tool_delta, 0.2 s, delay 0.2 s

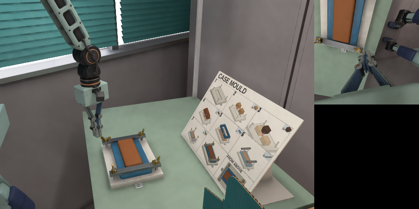R -219 475 790, 1 100 0, -68 1 -74, 0. Base. Camera 568, 0 42 91, 100 1 0

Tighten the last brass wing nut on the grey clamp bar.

R502493500500500489540 B500500500
